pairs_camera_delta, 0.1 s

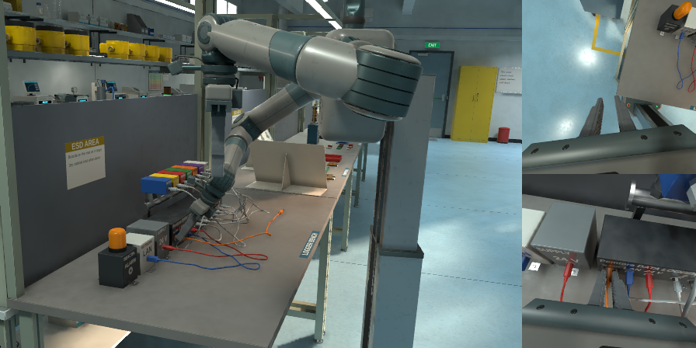R -276 215 1629, -57 76 31, 26 -19 95, 13. L -87 -10 935, -4 98 21, -9 -21 97, 27. Base. Camera 1405, 4 -98 -21

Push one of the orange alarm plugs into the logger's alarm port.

R: position x=-8 y=-2 z=+2 rotation rx=+0.2 ry=-0.1 rz=+1.1 grip=-13 | L: position x=-1 y=+0 z=+0 rotation rx=+0.0 ry=+0.0 rz=-0.1
